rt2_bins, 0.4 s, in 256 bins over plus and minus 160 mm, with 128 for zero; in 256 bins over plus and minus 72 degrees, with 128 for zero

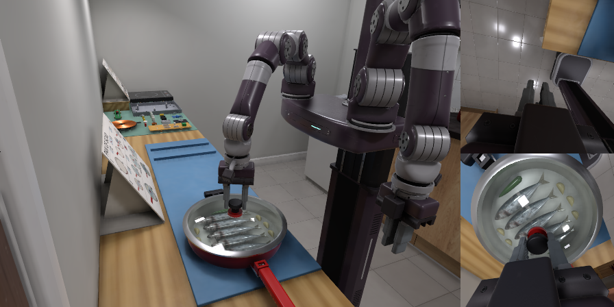R 441 136 122, 0 0 -100, -91 42 0, 38. L 215 458 172, 0 0 -100, 1 -100 0, 15. Base. Camera 721 796 577, -34 -86 -39, -93 36 2

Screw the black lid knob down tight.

0 128 128 128 128 128 117 173 128 128 128 128 128 128 213 128 128 128
